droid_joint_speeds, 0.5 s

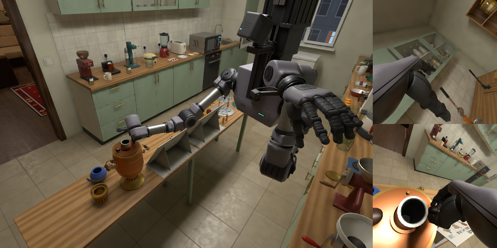R joints 49 6 47 -32 -105 101, 595 -433 331, 1 1 -100, -37 -93 -1, 18, tips 14 31 124, 22 65 125, 5 64 125, -11 40 59, -27 37 54. L joints 72 17 118 137 110 164, 511 433 867, 27 67 -69, -50 -51 -70, 96, tips 15 12 123, 26 -105 124, 5 -106 125, -16 -106 122, -40 -102 103. Torso joints 609. Base. Camera 923 541 1117, -50 -67 -55, -81 58 4

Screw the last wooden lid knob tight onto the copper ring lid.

[-0.17, 0.00, 0.31, -0.05, 0.10, -0.39, 0.78, -0.007, -0.030, 0.007, 0.002, 0.015, 0.003, 0.000, 0.014, 0.005, 0.000, 0.000, 0.004, 0.000, 0.000, 0.002, 0.00, 0.00, 0.00, 0.00, 0.00, 0.00, 0.00, 0.000, 0.000, 0.000, 0.000, 0.000, 0.000, 0.000, 0.000, 0.000, 0.000, 0.000, 0.000, 0.000, 0.000, 0.000, 0.000, 0.000, 0.000, 0.000]
